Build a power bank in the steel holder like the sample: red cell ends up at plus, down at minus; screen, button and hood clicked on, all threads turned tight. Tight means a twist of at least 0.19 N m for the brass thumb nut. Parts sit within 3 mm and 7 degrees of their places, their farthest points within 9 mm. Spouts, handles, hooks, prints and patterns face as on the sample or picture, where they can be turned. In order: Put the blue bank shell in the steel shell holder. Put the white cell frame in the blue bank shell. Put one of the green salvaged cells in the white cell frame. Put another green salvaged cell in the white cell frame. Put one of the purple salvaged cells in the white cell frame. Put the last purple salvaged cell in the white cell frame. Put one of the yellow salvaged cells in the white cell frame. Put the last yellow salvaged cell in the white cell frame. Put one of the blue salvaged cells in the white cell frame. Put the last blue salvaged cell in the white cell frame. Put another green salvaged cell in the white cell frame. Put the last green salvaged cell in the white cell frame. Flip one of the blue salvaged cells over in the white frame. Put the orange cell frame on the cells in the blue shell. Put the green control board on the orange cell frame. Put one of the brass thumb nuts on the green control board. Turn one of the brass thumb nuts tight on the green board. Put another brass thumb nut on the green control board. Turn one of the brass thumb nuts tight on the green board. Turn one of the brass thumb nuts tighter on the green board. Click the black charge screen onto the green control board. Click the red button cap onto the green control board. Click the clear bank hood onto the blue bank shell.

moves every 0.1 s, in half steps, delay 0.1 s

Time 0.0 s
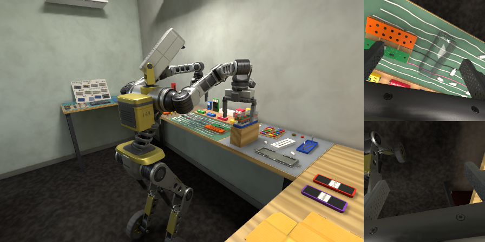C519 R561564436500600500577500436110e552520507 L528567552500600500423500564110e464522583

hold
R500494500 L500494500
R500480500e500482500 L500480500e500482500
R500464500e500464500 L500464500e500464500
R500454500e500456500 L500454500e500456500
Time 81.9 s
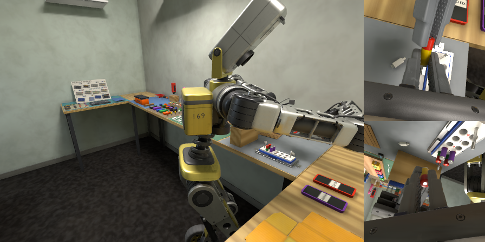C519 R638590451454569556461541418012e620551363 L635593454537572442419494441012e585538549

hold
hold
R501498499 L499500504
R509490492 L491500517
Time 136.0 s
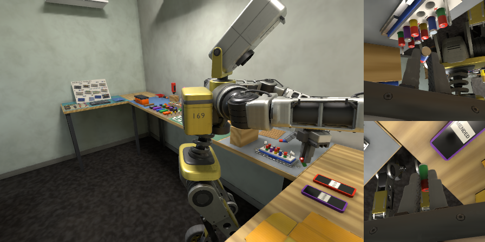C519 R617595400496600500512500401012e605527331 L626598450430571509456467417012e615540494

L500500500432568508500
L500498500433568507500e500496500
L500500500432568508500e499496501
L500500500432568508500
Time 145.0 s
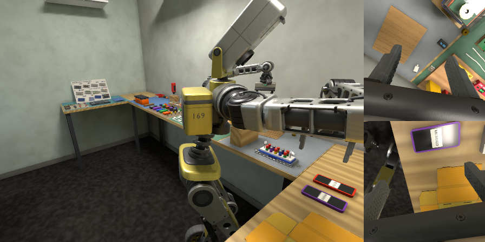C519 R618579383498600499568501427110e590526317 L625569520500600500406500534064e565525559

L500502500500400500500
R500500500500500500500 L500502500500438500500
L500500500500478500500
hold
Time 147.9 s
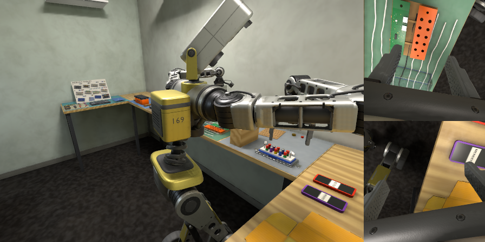C519 R602578407500600500590500457110e597526335 L559578542500600500423500436064e489528556

L484606515
L484604515
L487600515
L491578511e503512500
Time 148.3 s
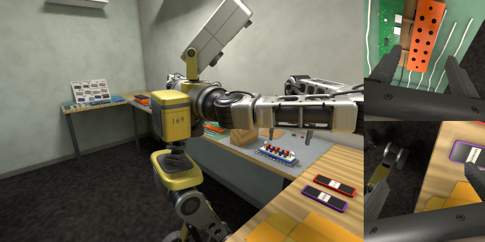C519 R602578407500600500590500457110e597526335 L556601546500600500423500436064e486534556

L494550506e504504499
L499524501e501502501
L500508500e501502501
Le499500501
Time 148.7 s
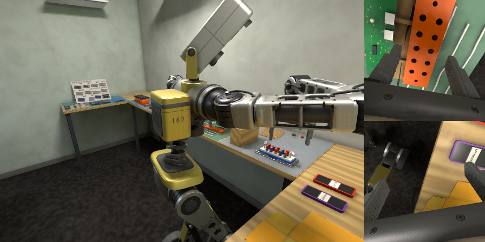C519 R602578407500600500590500457110e597526335 L555614547500600500423500436064e487536556

hold
L500502500
L500512500500498500500
L501524499
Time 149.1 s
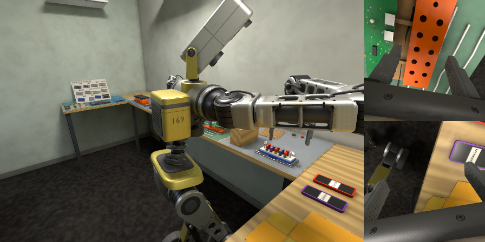C519 R602578407500600500590500457110e597526335 L555614547500600500423500436064e487536556

L501526499
L500522500
L500514500
hold
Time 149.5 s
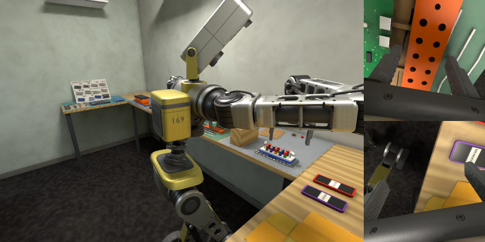C519 R602578407500600500590500457110e597526335 L555619547500600500424500435064e489537556

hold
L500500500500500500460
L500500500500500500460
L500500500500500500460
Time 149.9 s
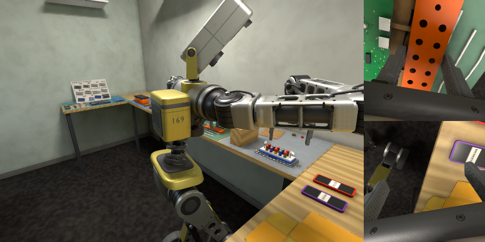C519 R602578407500600500590500457110e597526335 L555620547500600500424500435047e489537556

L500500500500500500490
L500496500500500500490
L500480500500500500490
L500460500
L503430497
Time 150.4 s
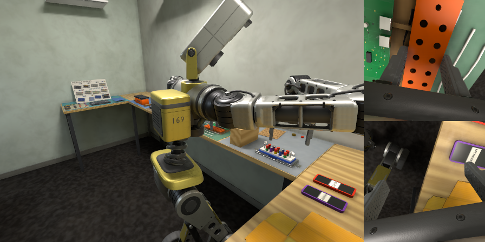C519 R602578407500600500590500457110e597526335 L555618547500600500424500435047e488537556

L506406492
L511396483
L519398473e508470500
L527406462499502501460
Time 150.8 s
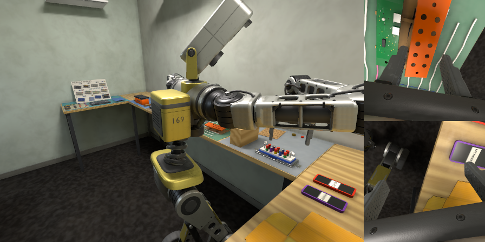C519 R602578407500600500590500457110e597526335 L556599545500600500424500435040e486534556

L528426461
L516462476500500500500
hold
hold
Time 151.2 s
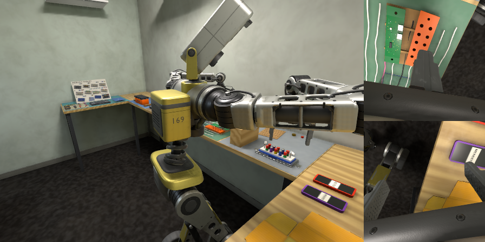C519 R602578407500600500590500457110e597526335 L561583538500600500423500436000e491528556

hold
L496516504500502500540
L491536511500504500540
L487564518500506500540
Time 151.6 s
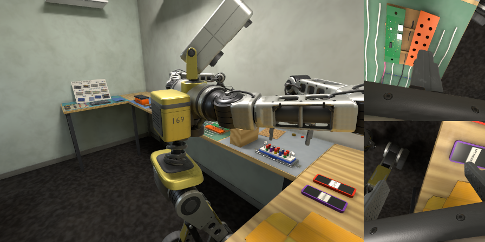C519 R602578407500600500590500457110e597526335 L561585538500600500423500436009e491529556

L483586525500508500525
L480596528500510500500
L481592527500510500500
L487572518
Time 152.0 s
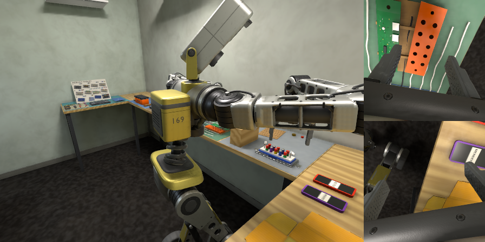C519 R602578407500600500590500457110e597526335 L557602543500600500419500441064e488534556

L493548510501502499500
L497524503501502499500
hold
hold
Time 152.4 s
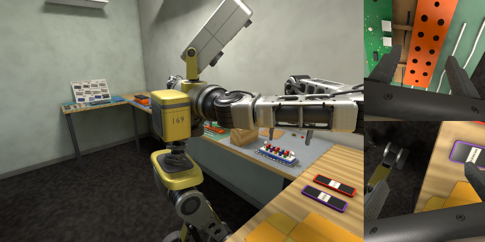C519 R602578407500600500590500457110e597526335 L555614546500600500417500444064e487537556

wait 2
L501512499
L500526497
L499530499
L500524500
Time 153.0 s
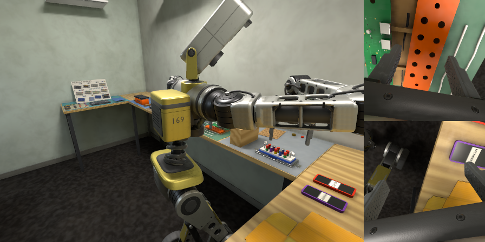C519 R602578407500600500590500457110e597526335 L556616546500600500417500444064e488537556

L499514499
hold
hold
L500500500500500500460
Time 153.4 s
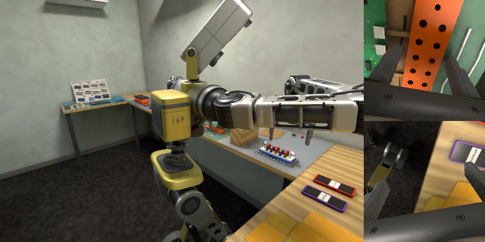C519 R602578407500600500590500457110e597526335 L555620545500600500417500444064e489538556

L501500501499500501460
L501500501499500501460e503492500
L500500500500500500490e501492501
L500496500500500500490
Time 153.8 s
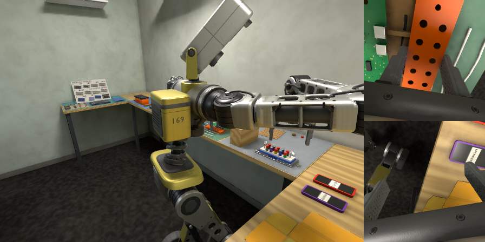C519 R602578407500600500590500457110e597526335 L556620546500600500417500444047e490538556

L500480500500500500490
L501460499
L503430494
L506406492
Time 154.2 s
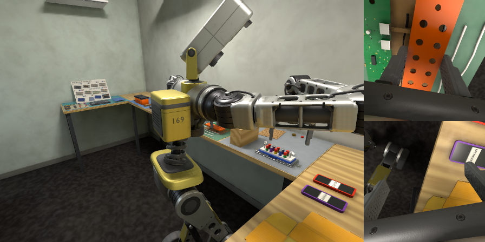C519 R602578407500600500590500457110e597526335 L556613545500600500417500444047e488536556

L511398483
L517400475
L526404463
L534412452e547464499
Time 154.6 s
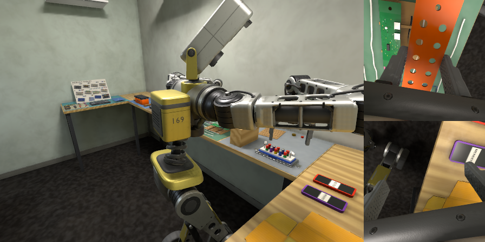C519 R602578407500600500590500457110e597526335 L559591541500600500417500444047e487532556

L544426439500498500500
L551438430
L556454423
L558468417
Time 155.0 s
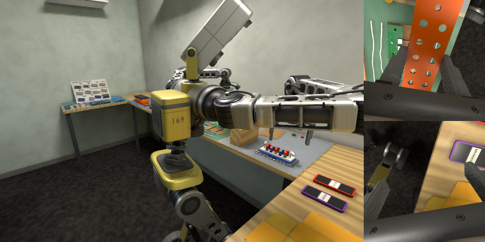C519 R602578407500600500590500457110e597526335 L568575527500600500418500443047e500525555

L561480414e589468474
L561488414
L563494413500498500500
L561500411
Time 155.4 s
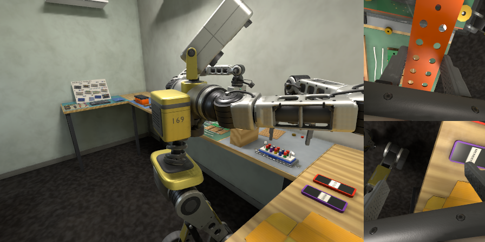C519 R602578407500600500590499457110e597526335 L581571508500600500418500443047e519518549

L561502411
L563500413
L563500413e575488434
L563500413499498499500
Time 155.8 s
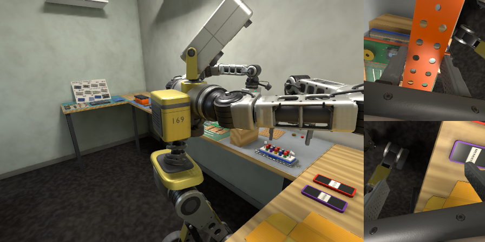C519 R602578407500600500590500457110e597526335 L595572488499600500419499442047e539516537

L561504414
L560514415
L558528417
L556544423
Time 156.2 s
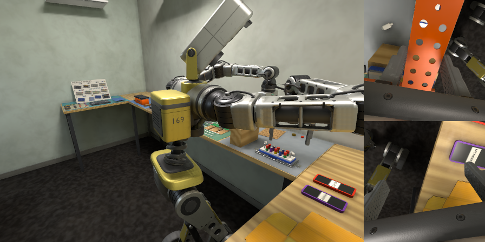C519 R602578407500600500590500457110e597526335 L608574469499600500419499441047e554516520

L547564434
L538582448
L527596465
L517596480
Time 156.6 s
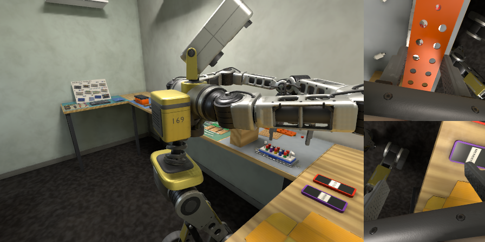C519 R602578407500600500590500457110e597526335 L617589454499600500419499441047e563524503

L507578493
L501552499
L501526501
hold
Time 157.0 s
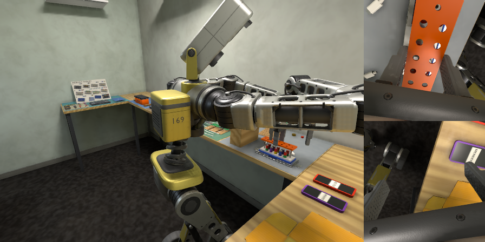C519 R602578407500600500590500457110e597526335 L619604452500600500419500441047e566534499

hold
hold
L499508499
L499514499
L499514499
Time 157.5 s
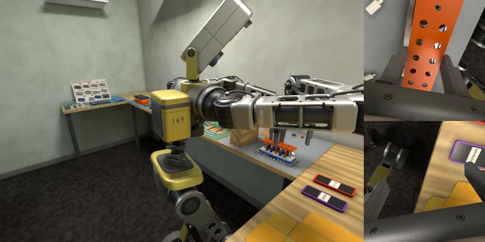C519 R602578407500600500590500457110e597526335 L619605452500600500419500441047e566535499

L500510500
L500506500
hold
hold
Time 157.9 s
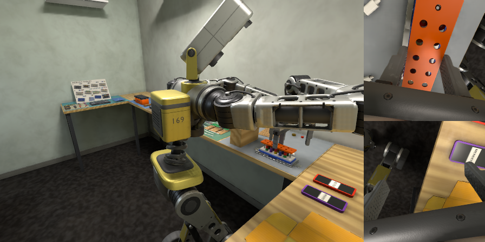C519 R602578407500600500590500457110e597526335 L619607452500600500419500441047e566536499

L500508500
L500514500
L500516500
L500512500
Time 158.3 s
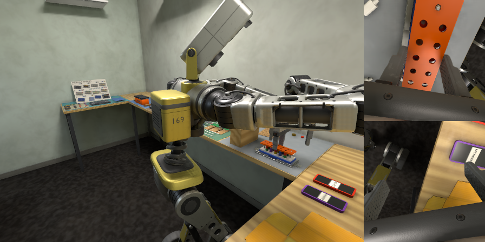C519 R602578407500600500590500457110e597526335 L619609452500600500419500441047e566537498

L500508500
hold
hold
L501504501
L503502503
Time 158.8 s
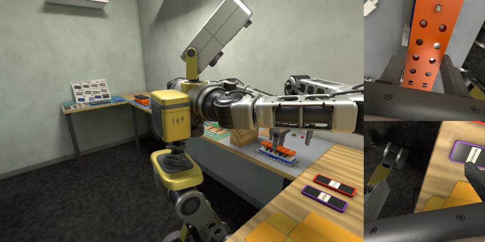C519 R602578407500600500590500457110e597526335 L619610452499600501419500441047e566538497

L500502503
L497502503
L496502501
L497502497
